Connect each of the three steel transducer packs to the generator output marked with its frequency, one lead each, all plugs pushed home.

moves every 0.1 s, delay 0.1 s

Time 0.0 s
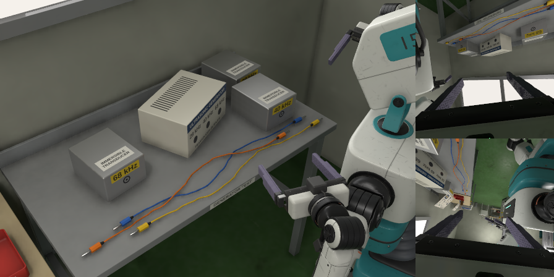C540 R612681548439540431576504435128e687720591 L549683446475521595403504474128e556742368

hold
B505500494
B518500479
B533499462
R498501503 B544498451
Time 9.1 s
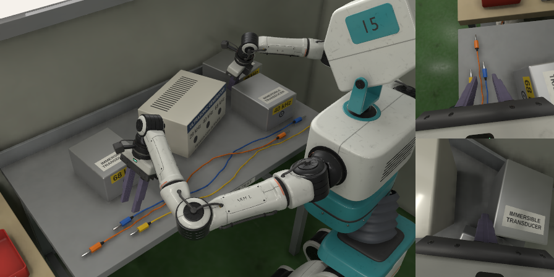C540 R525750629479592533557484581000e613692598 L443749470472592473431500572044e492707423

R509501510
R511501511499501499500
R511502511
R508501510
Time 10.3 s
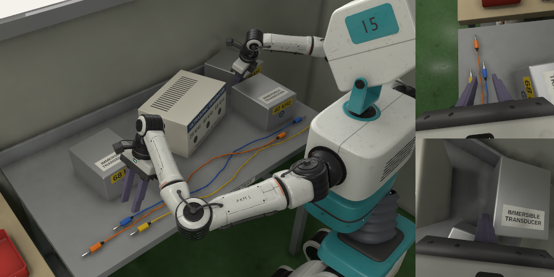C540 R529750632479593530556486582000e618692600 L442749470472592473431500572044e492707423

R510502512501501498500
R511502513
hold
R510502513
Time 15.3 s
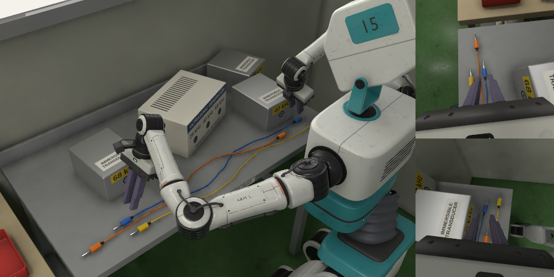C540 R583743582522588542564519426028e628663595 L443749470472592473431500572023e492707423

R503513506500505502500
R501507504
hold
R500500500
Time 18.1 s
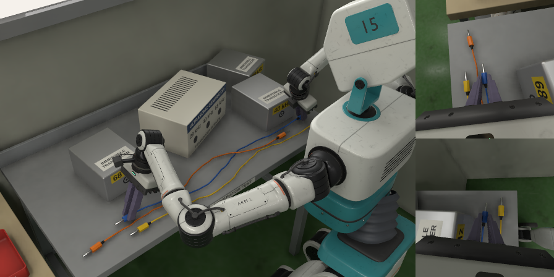C540 R594758593522589541559521422016e639670602 L441760471470593477438499578015e494709419

R512493515500484499500 L524492529502513500500
R506495514500482499500 L525493529502512500500
R504495513500482499500 L525493528503512500500
R503496513501482499500e528501500 L524495528503512500500
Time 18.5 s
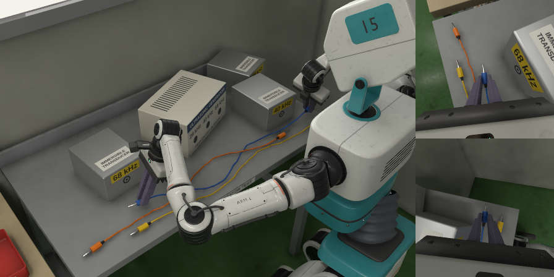C540 R600754600514589544575520436016e654670603 L451757483466593486453496588015e493709421

R502497514501481499500e529503499 L524496527502511500500
R501497514500481499500e528506498 L525497526502511500500
R500497513500482499500 L525497525502511499500
R498497513500482499500 L524497524502511499500
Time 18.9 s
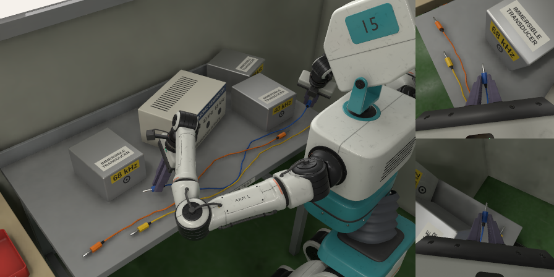C540 R601752606501588547590519461016e666672603 L462755495463593496470492595015e492710425

R497498513500481499500 L524497524502511500500
R496498513500481499500 L525498524502510500500
R495498512500482500500 L525498523502510500500
R494499513500482500500e521519497 L524498523502511500500
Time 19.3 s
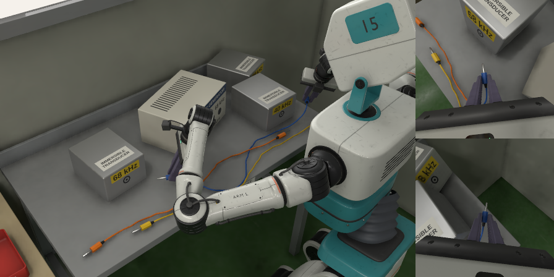C540 R599751612489589545598518488016e677677601 L473753506463593505486490598015e491711431

R493499513501481499500e518517497 L524498523502511500500
R492499513501481499500e514510496 L524498522502511500500
R491498512500481500500 L523499521502511499500
R490499512500481500500 L522499521502511499500
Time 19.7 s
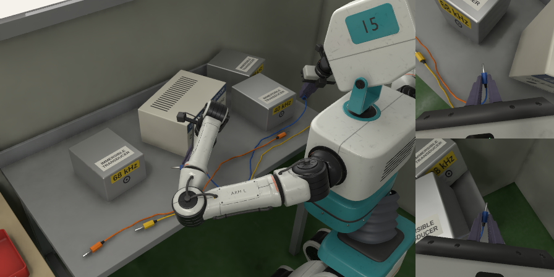C540 R596751618478589541597517516016e685683600 L483752516464593513503487599015e490713438

R489500512500481499500 L522499520502510500500
R488500512500482499500 L521499520502510500500
R487500512500482500500 L520500519502510500500
R486500513501481500500 L518500518502510500500
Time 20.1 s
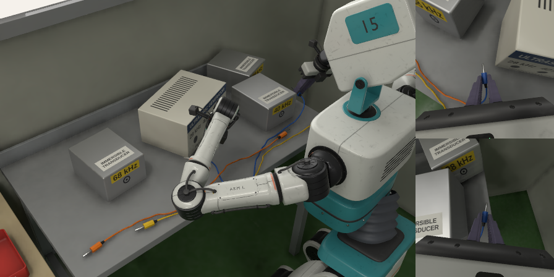C540 R591751623468589533589516543016e688686599 L493752525468592522519484597015e489714444

R485500513501481499500 L517499518502510500500
R483500513500481499500 L515499517502510500500
R481500514500481500500 L513500516502510500500
R480500515501481500500e480494507 L511501515502509500500
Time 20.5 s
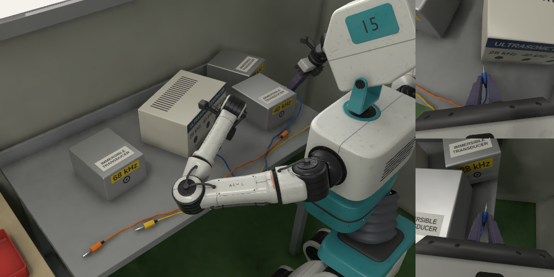C540 R584751629461589522573515567016e684685601 L501752533471591529533482592015e489715450

R478501516501482499500e476493508 L508501513502508500500
R476501519501486499500e471496509 L504501511502506500500
R474502520501490500500e470498508 L502501510501504500500
R479501517 L501501508
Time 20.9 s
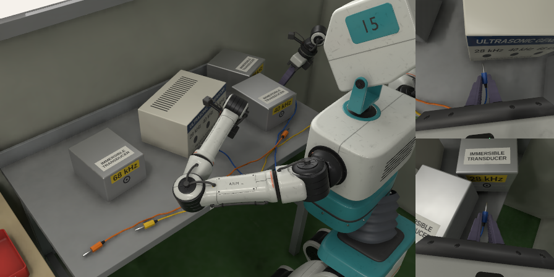C540 R575751636458590512553514583016e674683604 L504752539475590534544479587015e490716452

R485500512500498501500 L499500505
R493500506 L499500502
R498501502501500500500 L500500501
hold
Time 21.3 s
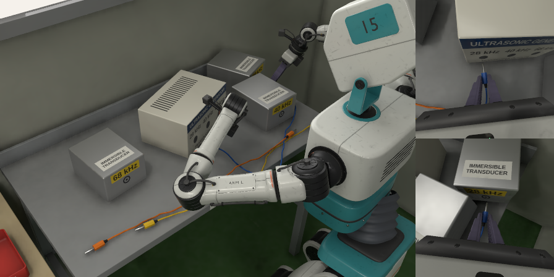C540 R568752641457590509549515586016e666683606 L504752542475590535546479586015e490716454

R500499500
hold
hold
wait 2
R496499499 L497499503
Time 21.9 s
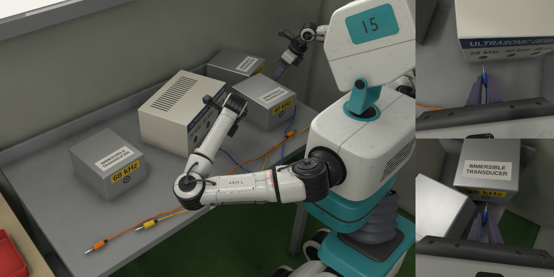C540 R568752642457590510549514586016e666683606 L504753542475590535546479586015e490716454

R492499499 L495498506
R491500501 L493498507
R491500503 L492499506
R491500504 L492500504
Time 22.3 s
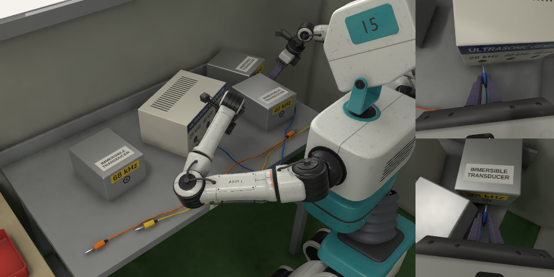C540 R564751642457590510549514586016e663683606 L502752544475590535546479586015e490716455

R492500504 L492500504
R496500503500500500500
hold
R500500500
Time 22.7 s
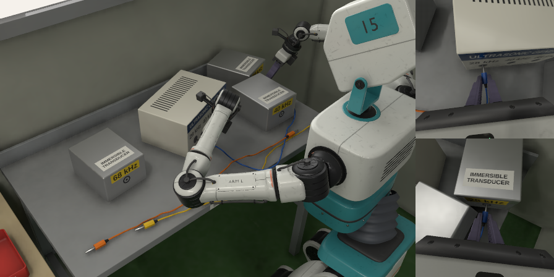C540 R562751643457590510549514586016e659683607 L499752545475590535546479586015e490716456

hold
L499500500
R497500502 L496500502
R493500504 L493500504
R491500506 L491500505
